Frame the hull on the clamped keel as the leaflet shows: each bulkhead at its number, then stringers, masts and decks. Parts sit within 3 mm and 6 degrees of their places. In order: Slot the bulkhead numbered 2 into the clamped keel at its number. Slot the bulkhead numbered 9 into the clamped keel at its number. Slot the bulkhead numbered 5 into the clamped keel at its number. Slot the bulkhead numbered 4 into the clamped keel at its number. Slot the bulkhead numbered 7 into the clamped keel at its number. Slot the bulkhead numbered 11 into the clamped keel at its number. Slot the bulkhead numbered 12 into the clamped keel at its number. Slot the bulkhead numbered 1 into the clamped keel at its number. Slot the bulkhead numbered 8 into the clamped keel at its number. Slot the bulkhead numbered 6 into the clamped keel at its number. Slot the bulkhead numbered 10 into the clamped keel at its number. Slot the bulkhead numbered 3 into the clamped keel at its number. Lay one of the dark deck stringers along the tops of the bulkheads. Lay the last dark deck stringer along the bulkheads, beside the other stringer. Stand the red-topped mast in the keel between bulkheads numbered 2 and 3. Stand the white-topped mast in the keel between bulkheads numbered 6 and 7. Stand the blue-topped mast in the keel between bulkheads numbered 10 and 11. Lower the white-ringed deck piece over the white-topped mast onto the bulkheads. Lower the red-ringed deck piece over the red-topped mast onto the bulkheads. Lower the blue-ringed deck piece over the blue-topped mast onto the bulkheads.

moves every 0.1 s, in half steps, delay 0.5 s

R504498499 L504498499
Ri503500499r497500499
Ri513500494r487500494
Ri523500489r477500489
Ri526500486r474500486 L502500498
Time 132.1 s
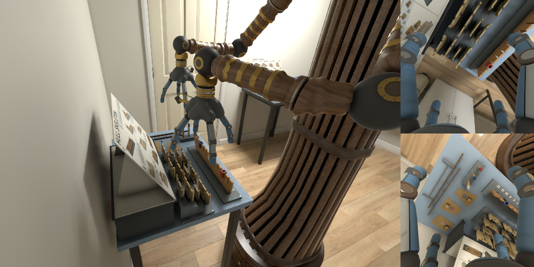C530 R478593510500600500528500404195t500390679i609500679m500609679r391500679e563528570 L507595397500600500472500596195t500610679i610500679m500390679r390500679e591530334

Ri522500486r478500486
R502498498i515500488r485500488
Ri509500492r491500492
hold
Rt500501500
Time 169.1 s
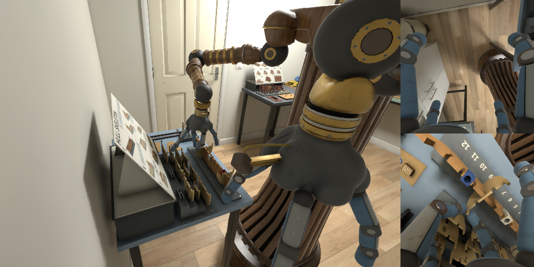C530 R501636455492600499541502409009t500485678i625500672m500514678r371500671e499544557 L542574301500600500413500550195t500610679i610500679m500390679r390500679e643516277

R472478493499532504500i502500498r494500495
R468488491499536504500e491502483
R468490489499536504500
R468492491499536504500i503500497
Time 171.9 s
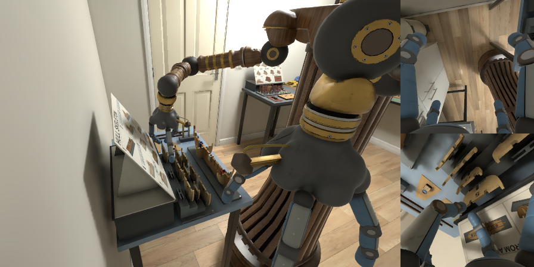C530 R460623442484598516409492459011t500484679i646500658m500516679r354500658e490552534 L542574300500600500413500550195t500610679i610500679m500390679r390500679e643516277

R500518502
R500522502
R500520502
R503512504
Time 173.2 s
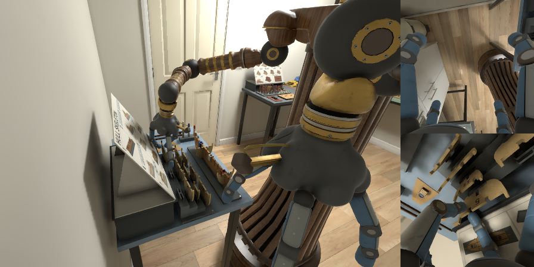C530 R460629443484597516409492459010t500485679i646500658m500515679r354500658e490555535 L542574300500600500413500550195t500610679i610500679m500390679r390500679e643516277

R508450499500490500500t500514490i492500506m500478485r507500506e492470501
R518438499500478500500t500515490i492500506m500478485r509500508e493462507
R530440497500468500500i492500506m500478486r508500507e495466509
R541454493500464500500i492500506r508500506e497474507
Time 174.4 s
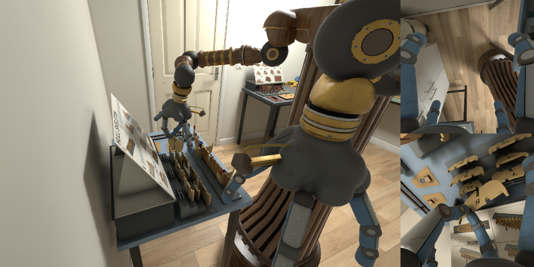C530 R476611438478597508436491424000t500492678i628500671m500510678r370500670e489544537 L542574300500600500413500550195t500610679i610500679m500390679r390500679e643516277

R553506491500464498500
R549506492500464498500
R545506492500464498500
R543508493500464498500
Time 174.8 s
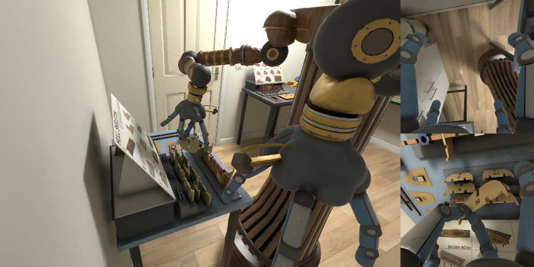C530 R490612434477597501459492409000t500492678i617500676m500510678r377500675e488543536 L542574300500600500413500550195t500610679i610500679m500390679r390500679e643516277

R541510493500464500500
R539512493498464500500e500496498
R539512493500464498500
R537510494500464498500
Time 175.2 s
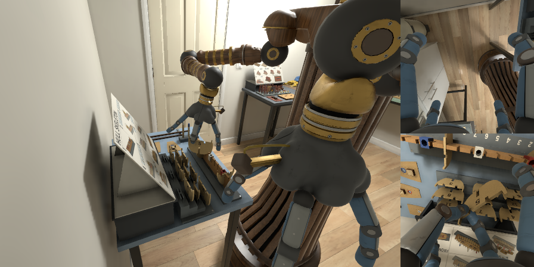C530 R501613432478597495486492401000t500492678i616500676m500510678r378500675e488543535 L542574300500600500413500550195t500610679i610500679m500390679r390500679e643516277

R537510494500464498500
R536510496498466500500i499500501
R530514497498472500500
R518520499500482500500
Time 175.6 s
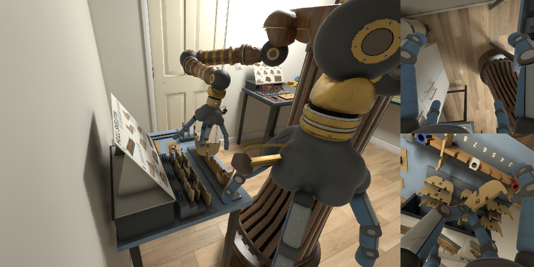C530 R509616429480597489513492401000t500492678i616500676m500510679r378500675e488543534 L542574300500600500413500550195t500610679i610500679m500390679r390500679e643516277

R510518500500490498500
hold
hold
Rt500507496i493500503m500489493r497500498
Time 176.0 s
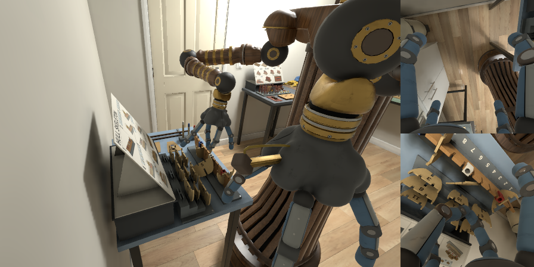C530 R517619427483597484538492408000t500494677i616500677m500508677r378500675e487543534 L542574300500600500413500550195t500610679i610500679m500390679r390500679e643516277

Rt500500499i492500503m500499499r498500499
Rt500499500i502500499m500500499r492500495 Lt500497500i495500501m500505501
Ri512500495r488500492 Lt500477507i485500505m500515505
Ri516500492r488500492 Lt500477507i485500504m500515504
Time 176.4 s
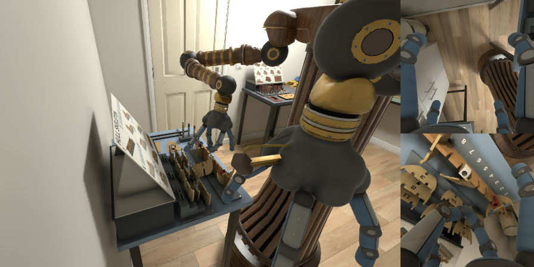C530 R518621427484597484542492410000t500494677i615500677m500508677r378500675e488544534 L542574300500600500413500550195t500610679i610500679m500390679r390500679e643516277

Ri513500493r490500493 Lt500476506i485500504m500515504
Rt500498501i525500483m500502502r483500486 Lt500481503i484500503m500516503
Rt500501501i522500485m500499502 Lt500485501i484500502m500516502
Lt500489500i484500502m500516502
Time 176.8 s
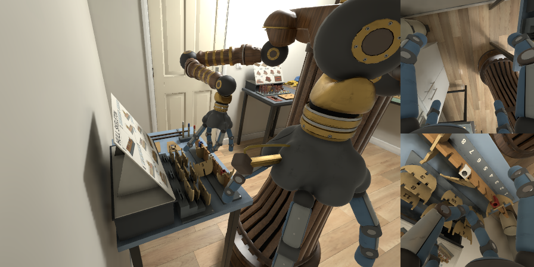C530 R518621427484597484542491410000t500492678i615500677m500509677r374500673e488544534 L542574300500600500413500550189t500604680i605500680m500395680r390500679e643516277

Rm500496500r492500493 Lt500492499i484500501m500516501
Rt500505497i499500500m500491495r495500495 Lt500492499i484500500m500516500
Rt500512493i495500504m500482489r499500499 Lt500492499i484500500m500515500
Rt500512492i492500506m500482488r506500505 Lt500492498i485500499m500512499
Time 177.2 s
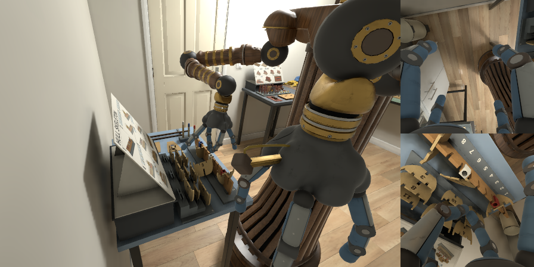C530 R518621427484597484542491410000t500491678i641500662m500511679r362500664e488544534 L542574300500600500413500550141t500575687i585500685m500415685r390500679e643516277

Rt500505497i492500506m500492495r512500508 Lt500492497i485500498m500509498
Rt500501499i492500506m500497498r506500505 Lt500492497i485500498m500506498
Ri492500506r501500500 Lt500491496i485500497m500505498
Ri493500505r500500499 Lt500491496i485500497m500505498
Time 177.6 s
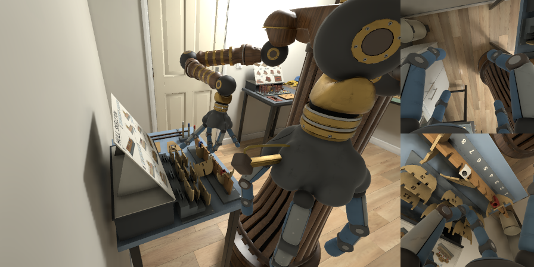C530 R518621427484597484542491410000t500493678i643500660m500508679r360500663e488544534 L542574300500600500413500550111t500565686i566500685m500434685r390500679e643516277

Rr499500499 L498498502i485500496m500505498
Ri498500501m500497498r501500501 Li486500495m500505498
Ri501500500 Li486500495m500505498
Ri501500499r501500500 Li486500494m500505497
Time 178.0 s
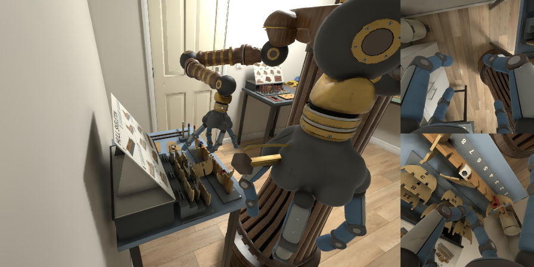C530 R518621427484597484542491410000t500492678i634500667m500508679r369500669e488544534 L542574300500600500413500550091t500554682i548500683m500443683r390500679e643516277

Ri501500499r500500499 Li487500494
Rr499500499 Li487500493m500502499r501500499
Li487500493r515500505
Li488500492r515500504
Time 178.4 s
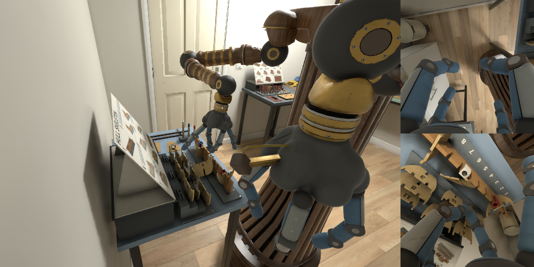C530 R518621427484597484542491410000t500492678i630500669m500509679r369500669e488544534 L541574300500600500413500550079t500548679i531500678m500449681r390500679e643516277

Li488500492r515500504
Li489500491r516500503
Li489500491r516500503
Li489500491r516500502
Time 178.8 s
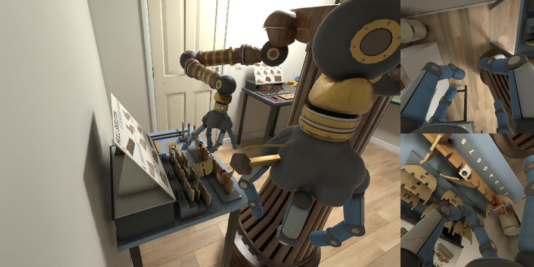C530 R518621427484597484542491410000t500492678i631500669m500509679r368500668e488544534 L542574300500600500413500550076t500548679i515500670m500453679r393500679e643516277

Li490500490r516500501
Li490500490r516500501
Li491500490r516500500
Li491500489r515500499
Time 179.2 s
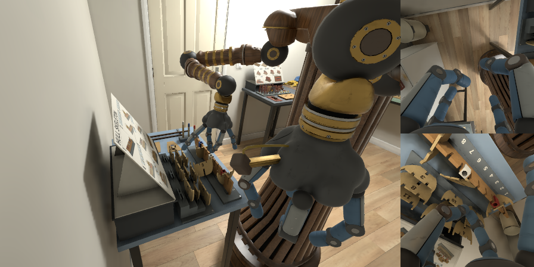C530 R518621427484597484542491410000t500492678i631500669m500509679r368500668e488544534 L542574300500600500413500550076t500548679i501500660m500453679r414500684e643516277

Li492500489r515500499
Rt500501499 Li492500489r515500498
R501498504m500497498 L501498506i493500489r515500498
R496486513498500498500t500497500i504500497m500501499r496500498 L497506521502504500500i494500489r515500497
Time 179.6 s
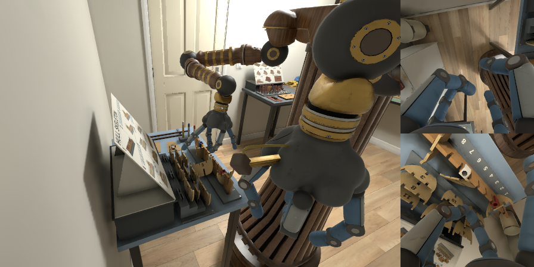C530 R518621427484597484542491410000t500492678i631500669m500509679r368500668e488544534 L542574300500600500413500550075t500548679i489500648m500453679r433500686e643516277

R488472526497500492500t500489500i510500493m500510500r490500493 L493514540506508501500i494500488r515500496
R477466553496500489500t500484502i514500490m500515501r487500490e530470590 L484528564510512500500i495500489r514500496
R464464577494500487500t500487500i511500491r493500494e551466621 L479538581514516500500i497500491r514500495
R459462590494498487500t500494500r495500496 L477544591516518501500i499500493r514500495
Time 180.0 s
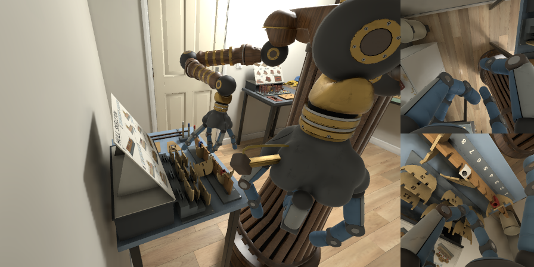C530 R518621427484597484542492410000t500492678i631500669m500509679r368500668e488544534 L541574300500600500413500550075t500548679i480500635m500453679r451500684e643516277

R457462593496498489500r497500497 L475546593516518501500i500500494r514500494e450548502
R459462590497500492500i505500496m500501500 L477546593516518501500i500500495r513500494e448548505
R459462590499500492500i505500496r498500498 L477548591516518501500i500500495r513500493e446550507
R459462590499500492500t500501500m500499500r496500496 L477548591516518501500r513500493e447552509
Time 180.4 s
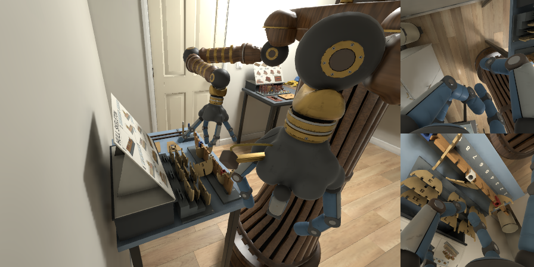C530 R513614437491598481541486410023t500478679i645500659m500520679r357500660e495538552 L538580313500600507418496557075t500548679i474500622m500453679r468500679e637522276

R456462589499500494500r496500496 L475546592518518501500r512500492
R457464591499500494500 L477546593518518501500r511500492
R457462591497500494500r496500496 L477548591517516503500r510500493
R459462590497500492500 L477548591517518503500r509500494e443554524
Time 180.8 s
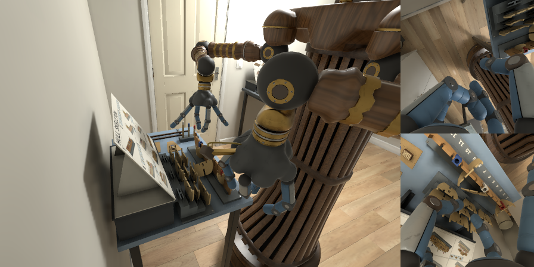C530 R504606457498597478541480411027t500476679i644500660m500523679r357500660e512531577 L533591334502598519427488567075t500547679i474500616m500453679r484500672e627533277

R458462588499500492500 L477546591516518501500r508500495e442550526
R458462588499500494500 L477548589516518501500r508500495e442554530
R458462586499500494500 L477548589517518503500r508500495e445558534
R462464584499500494500e531484517 L477548589517518503500r508500495e446556538
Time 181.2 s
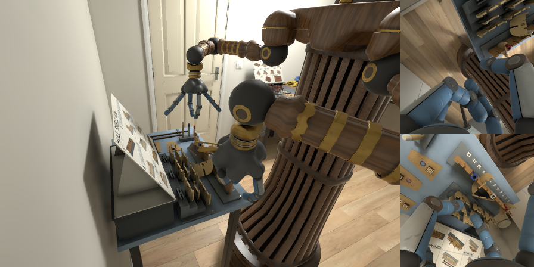C530 R494598477503597476540477411026t500477679i646500658m500523679r357500660e530527592 L528601354505595531436479574075t500547679i474500614m500453679r498500663e615545281

R465466579499500494500e522484510 L477548591516516501500r508500494e444554542
R474474559 L477548589516516501500r508500494e445554546
R482484538502500498500 L477548589519518503500e448554550
R493492517 L479548589519518503500e448552553
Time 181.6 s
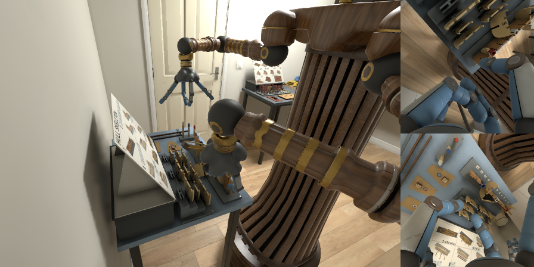C530 R485589497508596473539472412026t500477679i646500658m500523679r357500660e542525599 L522612375510591541448469580075t500547679i474500614m500453679r507500657e602556288

L479548589516516501500r503500497e447548558
L479548589514516502500e447546560
L482548584515516504500e454544561
L495548566e473538545
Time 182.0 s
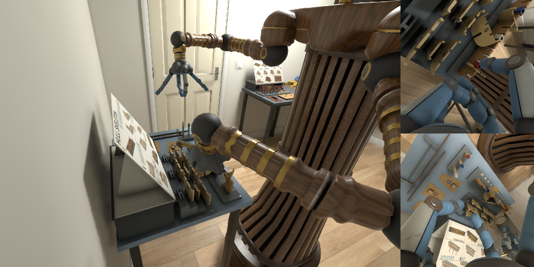C530 R479584511511595472538470412026t500477679i646500658m500523679r357500660e547522602 L517623396516585551459459581075t500547679i474500613m500453679r514500652e589568298

L510546547e493532528
L515540530e501526518
L514530522502500502500e500518514
L508516511e499510508
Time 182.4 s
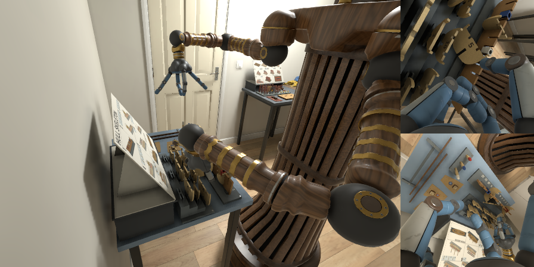C530 R478584511512596473538471412026t500477679i646500658m500523679r357500660e547522602 L512634416524578558470449581075t500547679i475500613m500453679r515500652e578578311

hold
hold
hold
hold
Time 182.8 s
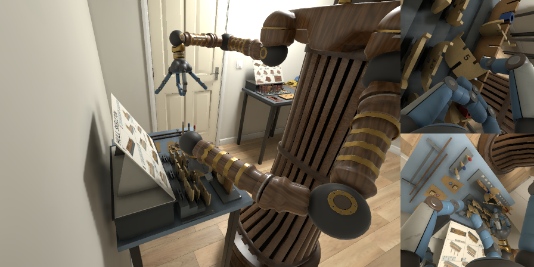C530 R479584511511596473538471412026t500477679i646500658m500523679r357500660e547522602 L514643424524577559471448580075t500547679i475500613m500453679r515500652e577583315

hold
R504496497
R505496495 L503500495
hold
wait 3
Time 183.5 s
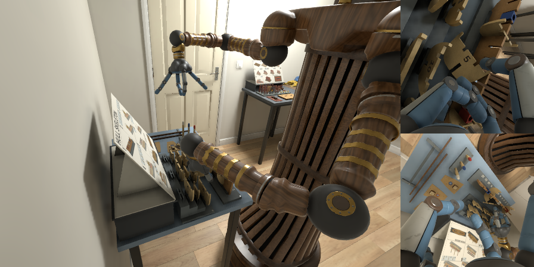C530 R478584511512596473538471412026t500477679i646500658m500523679r357500660e547522602 L514643425523577559471448580075t500547679i475500613m500453679r515500652e578584316

L505502503498500500500
L505504507496500499500
L506506509496500499500
L505506507496500499500
L505506505
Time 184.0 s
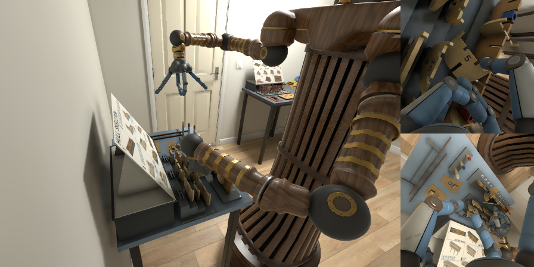C530 R479584511512596473538471412026t500477679i646500658m500523679r357500660e546522601 L514643424523577559471448580075t500547679i475500613m500453679r515500652e578584315

L505506505498500500500
L505508507
L505506507498502500500
L505506505
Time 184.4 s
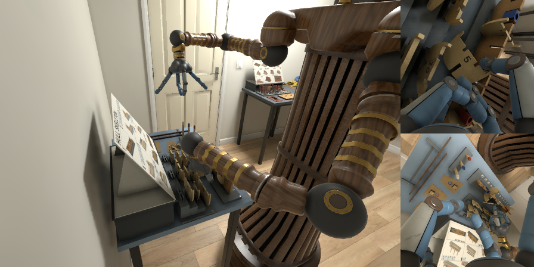C530 R479584511512596473538471412026t500477679i646500658m500523679r357500660e546522601 L515645426524579557471450581075t500547679i475500613m500453679r515500652e576583317

L505508505
L505508505
L505508505
L505506503
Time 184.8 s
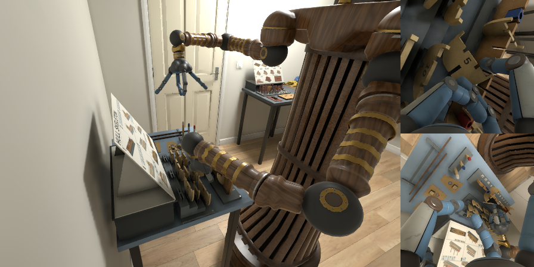C530 R479584511512596473538471412026t500477679i646500658m500523679r357500660e546522601 L516647427525579556471451582075t500547679i475500613m500453679r515500652e575584318

L504502501
hold
hold
Lt500490500m500508500
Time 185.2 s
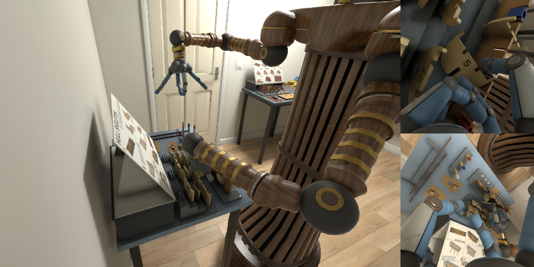C530 R479584511512596473538471412026t500477679i646500658m500523679r357500660e546522601 L516649429525580555471452583075t500547679i475500613m500453679r515500652e575585319

hold
Lm500508500
Lm500505500
hold
hold
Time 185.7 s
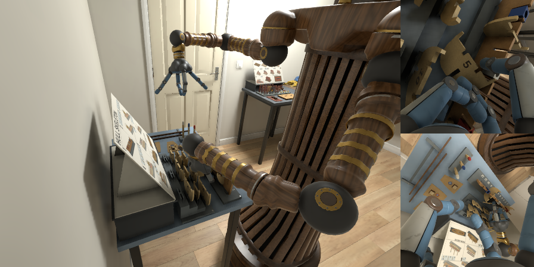C530 R479584511512596473538471412026t500477679i646500658m500523679r357500660e546522601 L516649429525580555471452583072t500546679i475500613m500454679r515500652e575585319

hold
hold
Lt500497498
Lt500496497
